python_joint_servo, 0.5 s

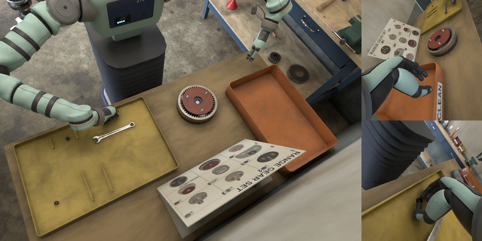R joints 53 76 -59 111 135 -73 -53, 387 -228 1, 0 0 -100, -29 96 0, 4, tips 14 26 90, 15 49 91, 5 36 62. L joints 53 112 -50 109 149 -59 -29, 430 388 168, 1 0 -100, -64 77 0, 20, tips 12 -23 104, 20 -55 106, 6 -56 105. Torso joints 227. Base. Camera 828 -257 890, -32 29 -90, 47 88 12
right.servo_j([0.929, 1.333, -1.022, 1.939, 2.357, -1.271, -0.923])
right.gripper.move(0.004)
right.move_thumb(0.014, 0.026, 0.090)
right.move_index(0.015, 0.049, 0.091)
right.move_middle(0.005, 0.036, 0.062)
left.servo_j([0.929, 1.948, -0.865, 1.911, 2.598, -1.027, -0.511])
left.gripper.move(0.020)
left.move_thumb(0.012, -0.023, 0.104)
left.move_index(0.020, -0.055, 0.106)
left.move_middle(0.006, -0.056, 0.105)
torso.move(0.227)
base.move(0.000, 0.000, 0.000)

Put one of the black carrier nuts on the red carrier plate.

right.servo_j([0.961, 1.368, -1.005, 1.967, 2.400, -1.301, -0.890])
right.gripper.move(0.001)
right.move_thumb(0.015, 0.028, 0.089)
right.move_index(0.015, 0.047, 0.090)
right.move_middle(0.005, 0.036, 0.059)
left.servo_j([0.929, 1.950, -0.865, 1.912, 2.601, -1.025, -0.513])
left.move_thumb(0.013, -0.024, 0.104)
left.move_index(0.020, -0.056, 0.106)
